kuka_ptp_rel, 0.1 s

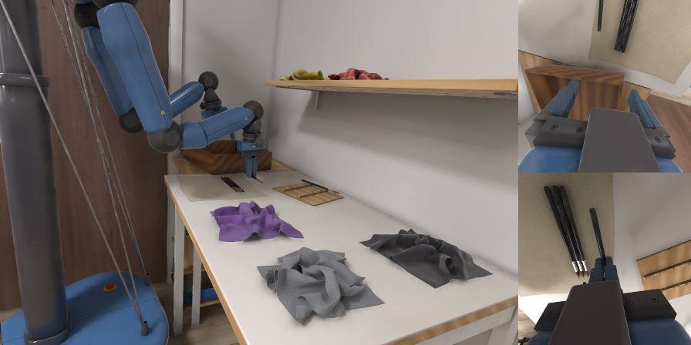R joints -7 14 96 -1 -107 -78, 526 -160 53, 6 0 -100, 99 -8 6, 7. L joints -27 14 114 -5 -114 -74, 489 29 148, 25 -4 -97, -96 14 -26, 94. Torso joints 629. Base. Camera -46 -1047 336, 55 80 -25, 83 -54 8

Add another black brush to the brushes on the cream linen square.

R: PTP_REL {A1 -1.51, A2 -1.41, A3 1.85, A4 -0.14, A5 -1.18, A6 2.39}
R: GRIP(0.0)
